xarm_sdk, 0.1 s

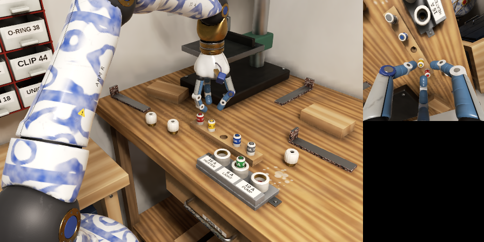R 617 11 1004, -1 0 -100, -17 99 0, 33, tips 0 -24 147, 21 12 147, -21 12 147. Base. Camera -102 -328 1445, 73 44 -53, 50 -87 -4
arm.set_servo_cartesian([616.9, 11.0, 1003.7, -179.9, -0.6, -170.5])
arm.set_gripper_position(196)
arm.move_thumb(0.0, -24.3, 146.7)
arm.move_index(21.1, 12.3, 146.6)
arm.move_middle(-21.2, 12.4, 146.7)
base.move(0.0, 0.0, 0.0)

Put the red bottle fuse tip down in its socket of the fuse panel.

arm.set_servo_cartesian([647.2, 48.2, 991.2, -180.2, 0.0, -171.0])
arm.set_gripper_position(197)
arm.move_thumb(0.0, -24.3, 146.6)
arm.move_index(21.1, 12.5, 146.5)
arm.move_middle(-21.3, 12.5, 146.7)
